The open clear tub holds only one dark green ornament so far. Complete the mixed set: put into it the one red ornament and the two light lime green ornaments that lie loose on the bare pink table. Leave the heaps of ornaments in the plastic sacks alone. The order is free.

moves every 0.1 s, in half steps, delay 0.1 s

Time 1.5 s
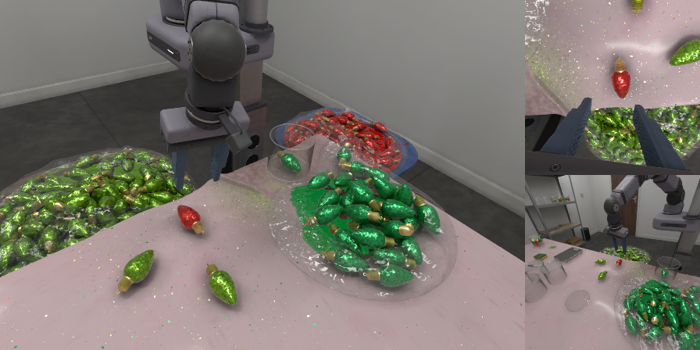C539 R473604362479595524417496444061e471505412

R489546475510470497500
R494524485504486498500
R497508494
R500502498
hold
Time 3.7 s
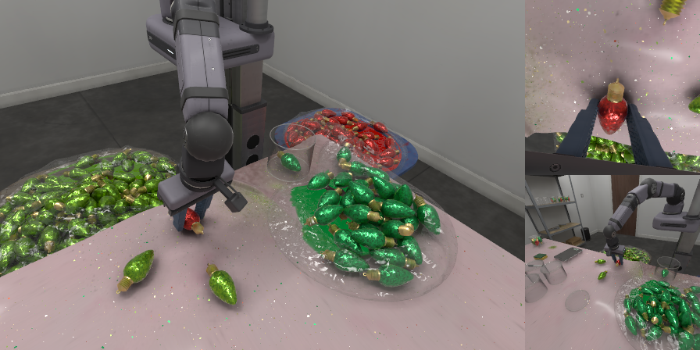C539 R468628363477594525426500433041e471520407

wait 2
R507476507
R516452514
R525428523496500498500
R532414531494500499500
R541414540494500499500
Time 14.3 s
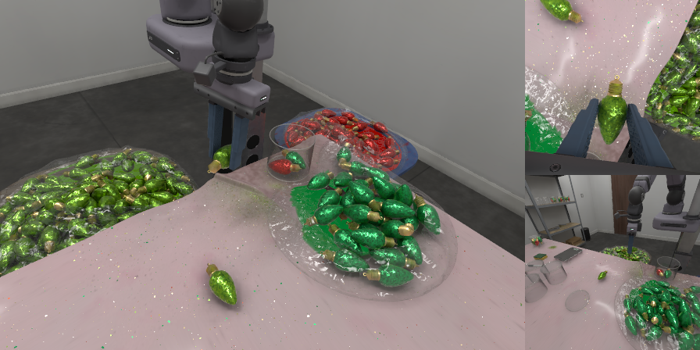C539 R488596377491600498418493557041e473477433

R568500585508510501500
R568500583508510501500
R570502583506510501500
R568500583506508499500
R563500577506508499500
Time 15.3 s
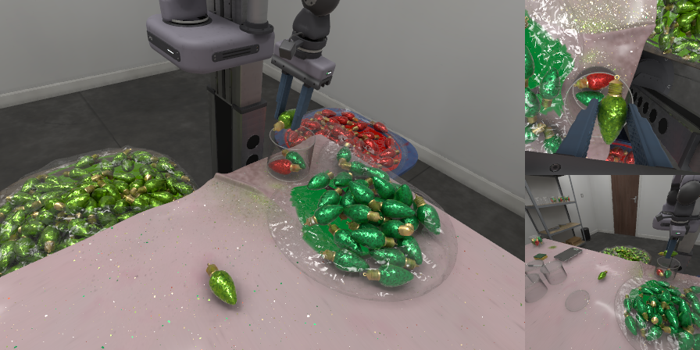C539 R521596416490599509428487568041e488474448

hold
hold
hold
R502522502
R504546504
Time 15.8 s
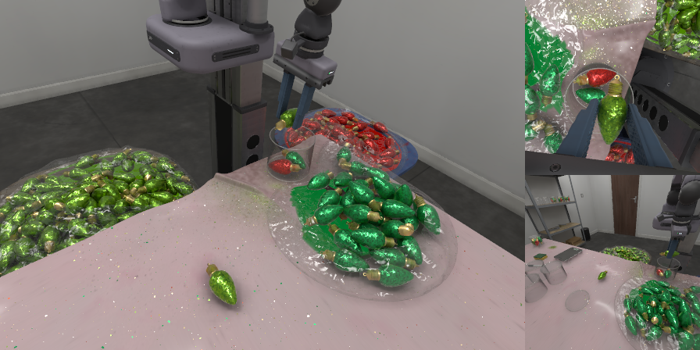C539 R522596417490599510428486568041e488474448

R504568502
R502578500
R500574500
R500556500
R500534500
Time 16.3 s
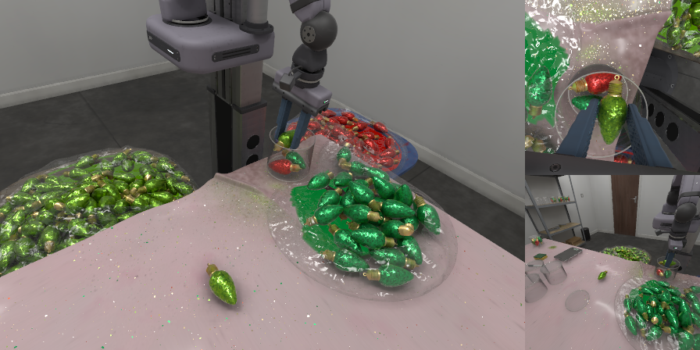C539 R522614417490599510428486568041e496484442

R500518500
R500508500
hold
hold
R500500500500500500510
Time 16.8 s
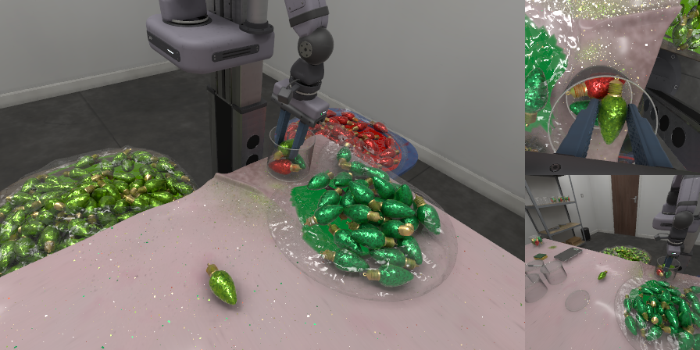C539 R523619417490599510428486568041e498487440

R500498500500500500507
R500482500
R500462500
R500438500
R500422500
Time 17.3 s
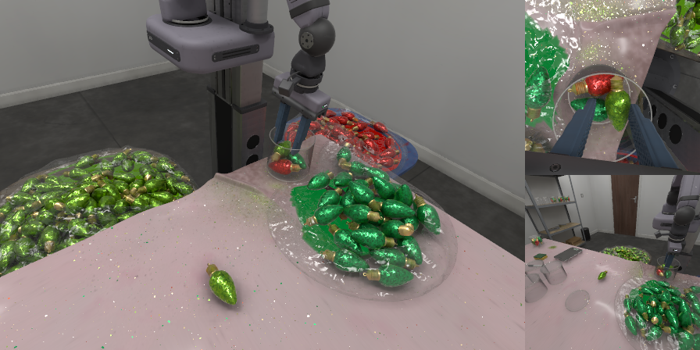C539 R523613417490599509428486568048e496484441

R500428500
R500448500
R500474500
R500492500
hold
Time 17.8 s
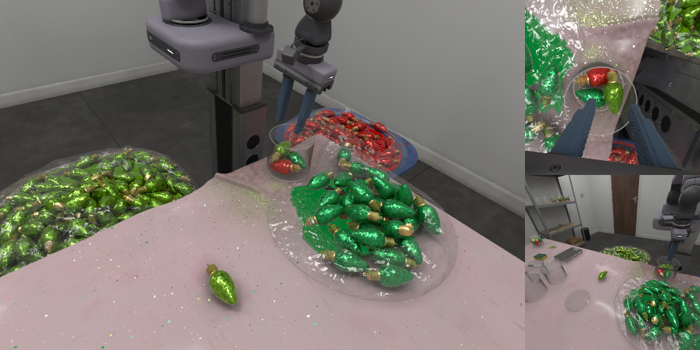C539 R523599417490599509428486568048e490476447

hold
R489500477496508498512
R476498450492520497500
R465498425489532493500
R457498408487542489500
R456500400484550486500
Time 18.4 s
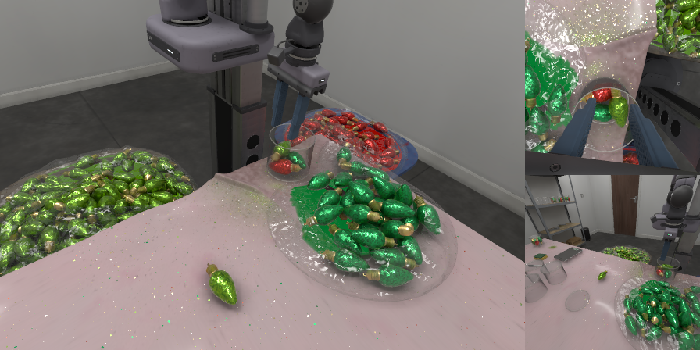C539 R517599405495600505441493581048e484475442

R456502400482554484500
R456504398484558482500
R454508399486562479500
R454514401485564478500
R457518402487562475500
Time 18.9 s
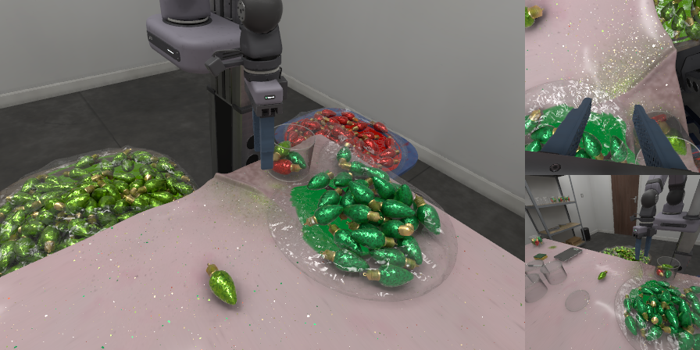C539 R504600378511599489493512599060e473477433

R459520402491560471500
R456522400493558471500
R454522401495556470500
R457520404497552470500
R457520406499546472500
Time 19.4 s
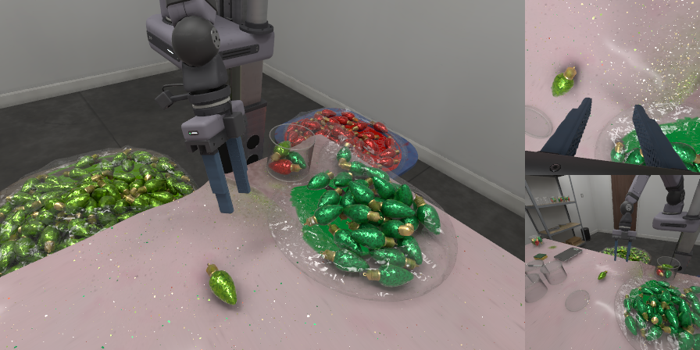C539 R492606351526592472550511586060e463487421

R460520412499538474500
R468516431498526482500
R478510452499516488500
R491504475499508494500
hold
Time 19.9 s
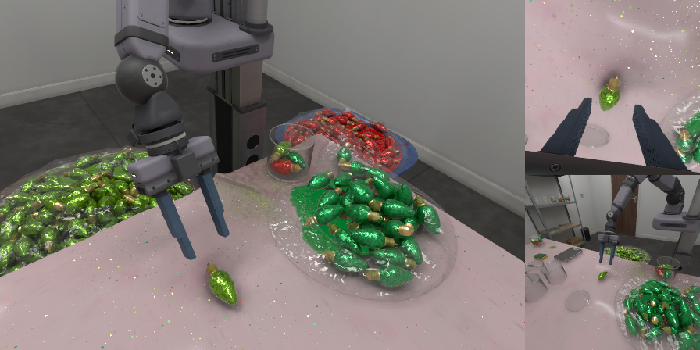C539 R483610333534587464572500569060e457497414

hold
hold
hold
hold
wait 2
R509518493
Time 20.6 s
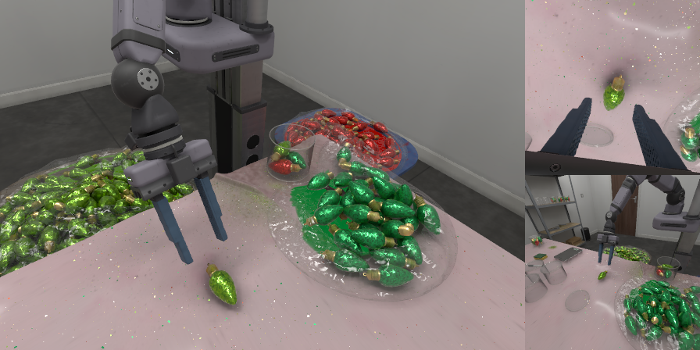C539 R483610332534587464573500569060e457497413

R516538484500500500497
R525560475
R529570471500500500497
R526560477
R516538484498502500497
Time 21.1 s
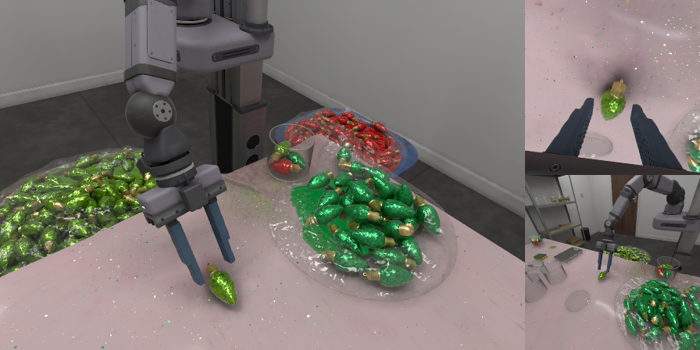C539 R488624326534587465573500569054e460512407

R509520489
R505512493498500500497
hold
R500502500500500500497
R500498500
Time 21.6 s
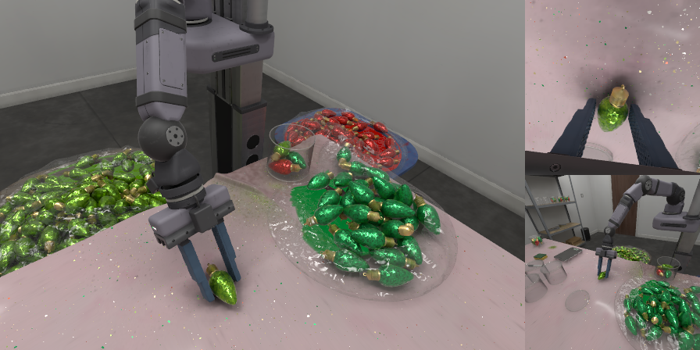C539 R490629324534587463573500568045e461516406

R500498500500500500497
hold
R500500500500500500497
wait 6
R498500498
hold
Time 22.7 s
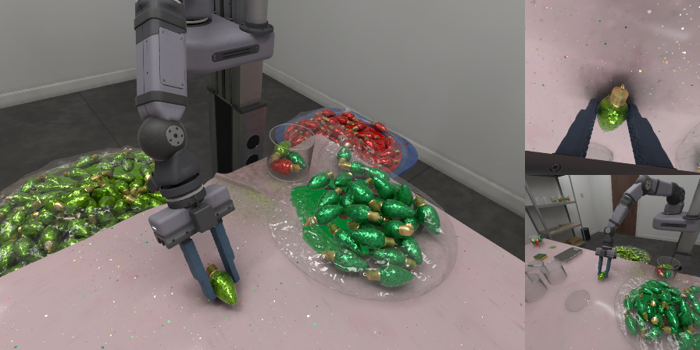C539 R490628324534587463573500568042e461516406

hold
hold
R503476510500500500496
R508450519500500502509
R513424529503498506500
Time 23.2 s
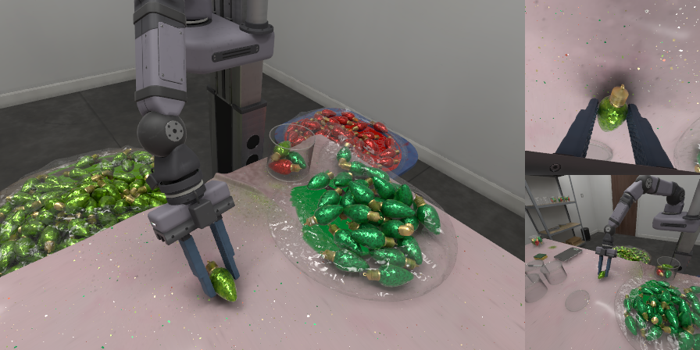C539 R491623326533587463573501568042e462510408

R516412538505494507500
R520410550507492509500
R525416562509492511500
R528430573510490513500
R534444583510490515500
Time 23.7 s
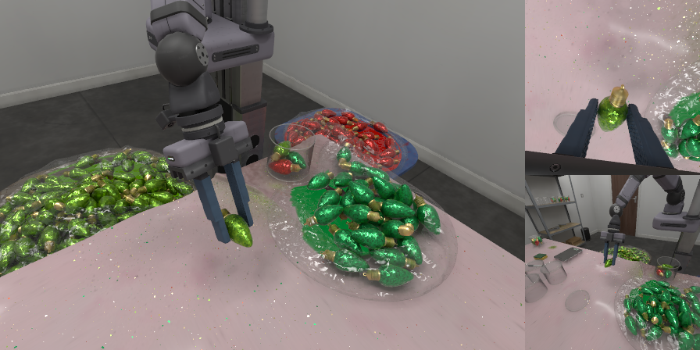C539 R496602338528591469569503572042e465492417

R537458592512490515500
R539472598512488515500
R540486600512488515500
R540496600512488515500
R542502600512488515500
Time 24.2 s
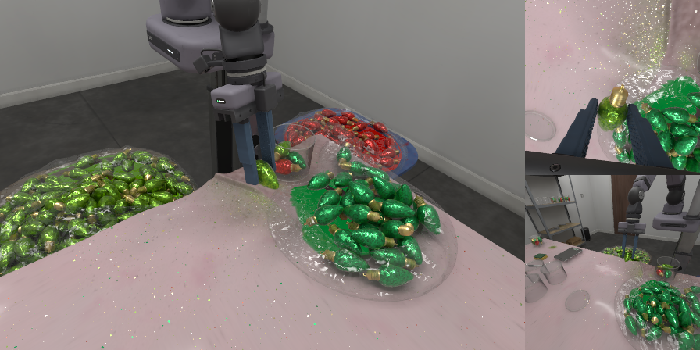C539 R506594365517597480560505580042e472478432

R542502602514488513500
R542502602514488513500
R540502602511490511500
R542502602511490511500
R542500600511490511500
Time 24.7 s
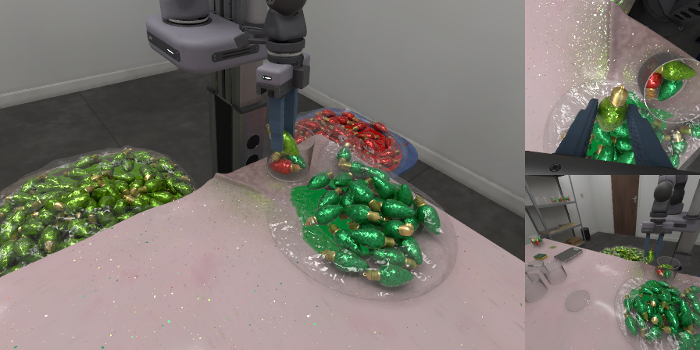C539 R518594392507599492551504586042e479473442

R539502592511492509500
R534502583509494505500
R525500562506496503500
R517500540
R508500519502498502500
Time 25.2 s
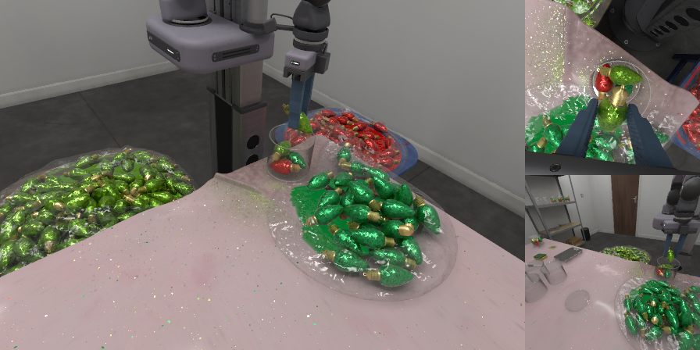C539 R527594414500600499546501589042e485471451

R503500506
R500500500502500500500
hold
hold
R502522498
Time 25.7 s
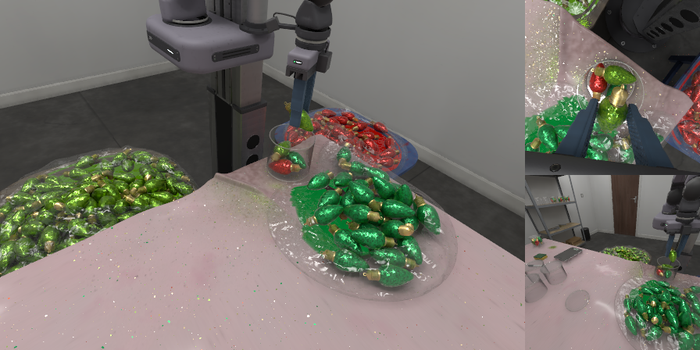C539 R528594415500600500545500589042e486472451

R504546496
R502568496
R500576498
R500570502
R500554500
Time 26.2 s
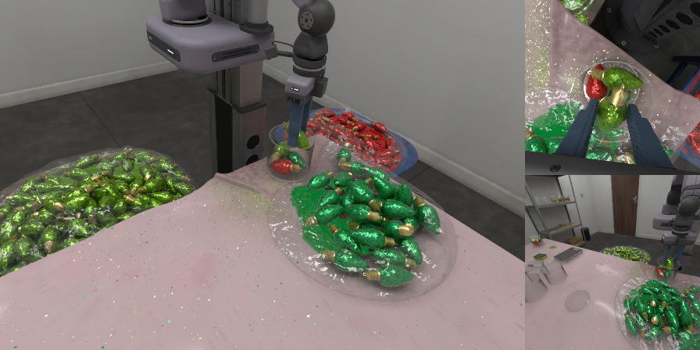C539 R528610415499600501545500589042e492478446

R500534500
R500518500
hold
hold
R500500500
hold
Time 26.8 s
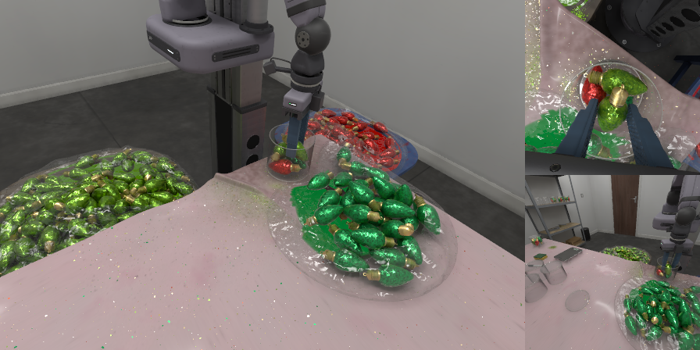C539 R528617415500600500545500589042e496483443

R500500500500500500510
R500500500500500500507
R500496500
R500482500
R500464500
R500440500
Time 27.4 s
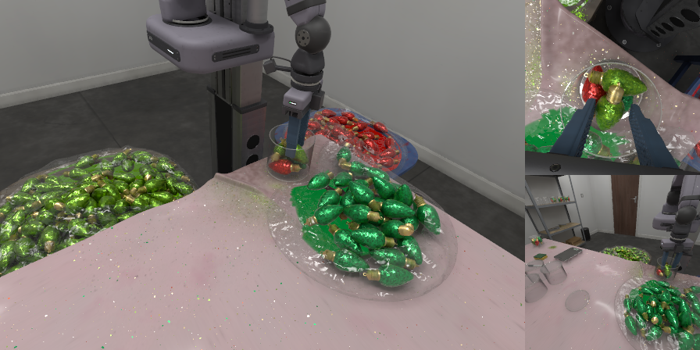C539 R528614415500600500545500589049e494481444

R500418500500500500540
R500408500500500500540
R500408500500500502540
R502426500500500502518
R502448500
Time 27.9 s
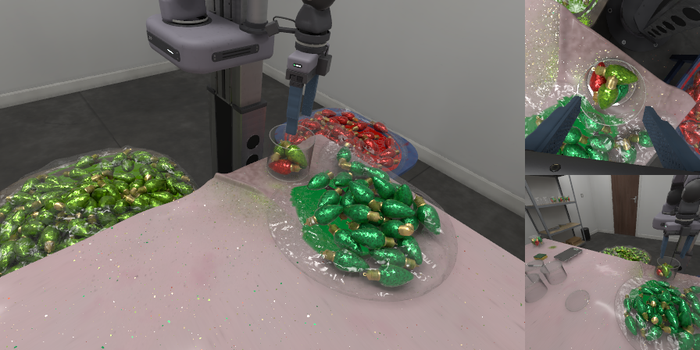C539 R528594415500600500545500589091e486471452

R500474500502500500500
R500492500
hold
hold
hold
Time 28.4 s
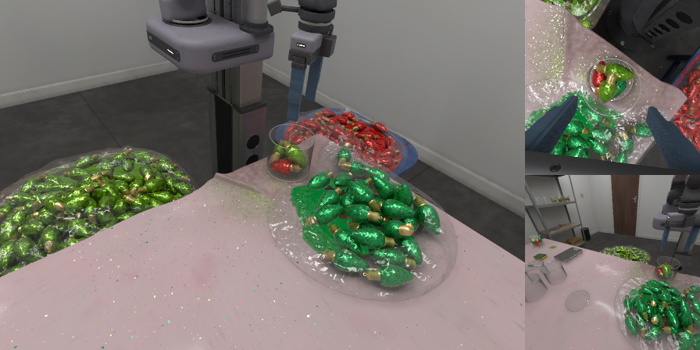C539 R528586415500600500545500589100e483469454

hold
hold
hold
hold
hold
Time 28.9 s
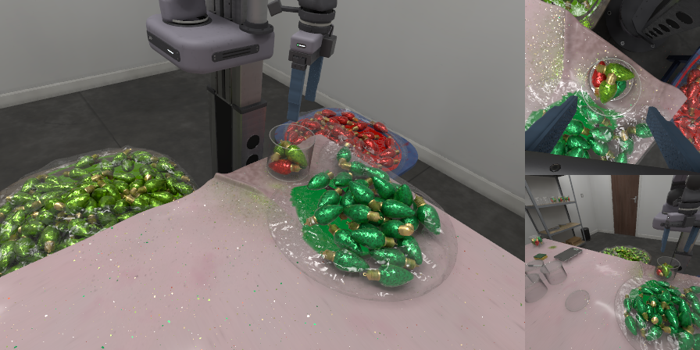C539 R528586415500600501545500589100e483469454

hold
hold
hold
hold
hold
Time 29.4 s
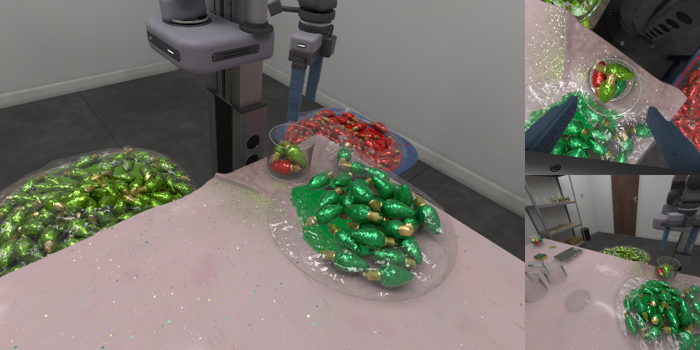C539 R528586415500600501545500589100e483469454

done
